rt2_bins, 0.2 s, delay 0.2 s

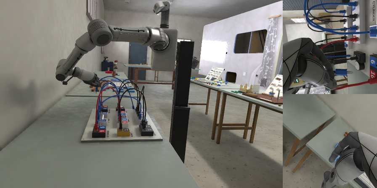R 66 -590 303, 0 0 -100, 91 42 0, 12, tips 16 31 122, 18 71 124, 7 47 80, -11 43 71. L 458 278 196, -25 -78 -57, 96 -25 -8, 0, tips 19 -44 121, 20 -59 123, 7 -49 67, -11 -46 61. Base. Camera 26 1437 400, 11 -97 -20, -99 -13 5

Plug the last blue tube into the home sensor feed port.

0 128 128 128 128 128 128 226 128 128 128 128 128 128 128 128 128 128 128 128 123 123 107 130 130 126 255 128 128 128 128 128 128 128 128 128 128 128 128 128 128 128
